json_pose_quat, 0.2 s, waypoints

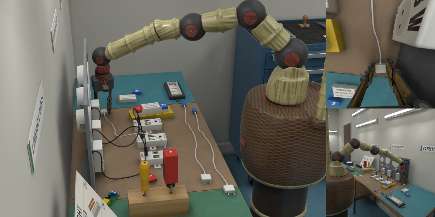R 762 -322 23, 3 -13 -99, 99 14 1, 34. Base. Camera 815 1536 982, -16 -87 -46, -98 18 0
{"arm": {"position": [0.762, -0.322, 0.023], "rotation": [0.053, 0.653, 0.754, -0.041], "gripper": 0.034}, "base": [0.000, 0.000, 0.000]}

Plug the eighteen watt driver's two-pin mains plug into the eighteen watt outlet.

{"arm": {"position": [0.747, -0.309, 0.056], "rotation": [0.055, 0.603, 0.795, -0.037], "gripper": 0.000}, "base": [0.001, 0.001, 0.000]}
